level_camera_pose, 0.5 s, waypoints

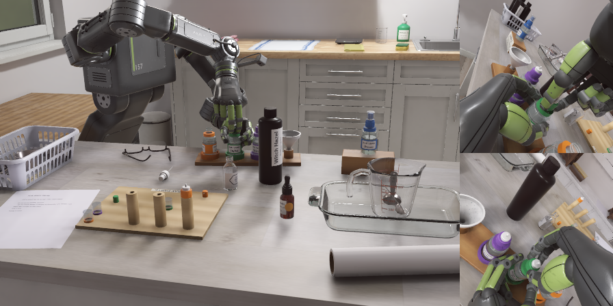R 0 414 1423, -1 100 0, 6 0 -100, 12, tips 14 34 124, 25 61 125, 6 60 124, -10 43 56, -22 42 51. L 0 450 1424, -18 25 -95, -98 0 19, 32, tips 15 -24 124, 24 -70 125, 6 -72 126, -10 -43 56, -22 -42 51. Base. Camera 512, -1 32 95, 100 3 0
R500603606499600500506500400012t500500500i500500500m500500500r500500500l500500500 L500612606482525405402500519032t500500500i500500500m500500500r500500500l500500500 B500500500

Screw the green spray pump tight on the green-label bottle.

R500603606499600500506500400000t513529487i496485494m500486493l501499500 L500612606483525405402500518017t501480495i498514496m500512496l501501500
